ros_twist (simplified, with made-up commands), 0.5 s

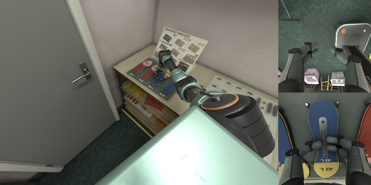R 534 -568 864, 1 0 -100, 98 18 1, 9, tips 0 -14 129, 12 13 131, -12 13 131. L 207 290 774, -3 13 -99, -11 -99 -12, 30, tips 0 24 145, 12 -23 147, -12 -23 147. Base. Head -36 52. Camera 113 -45 1512, 50 -36 -79, -59 -81 0

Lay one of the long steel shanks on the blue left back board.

right_twist: {linear: {x: 0.000, y: 0.003, z: -0.001}, angular: {x: 0.00, y: 0.00, z: 0.00}}
right_gripper: {position: 0.008}
right_thumb: {thumb_x: 0.000, thumb_y: -0.005, thumb_z: 0.003}
right_index: {index_x: 0.000, index_y: 0.003, index_z: 0.002}
right_middle: {middle_x: 0.000, middle_y: 0.003, middle_z: 0.001}
left_twist: {linear: {x: 0.000, y: 0.000, z: 0.000}, angular: {x: 0.00, y: 0.00, z: 0.00}}
left_gripper: {position: 0.030}
left_thumb: {thumb_x: 0.000, thumb_y: 0.000, thumb_z: 0.000}
left_index: {index_x: 0.000, index_y: 0.000, index_z: 0.000}
left_middle: {middle_x: 0.000, middle_y: 0.000, middle_z: 0.000}
cmd_vel: {linear: {x: 0.000, y: 0.000}, angular: {z: 0.000}}
head: {pan: 0.00, tilt: 0.00}
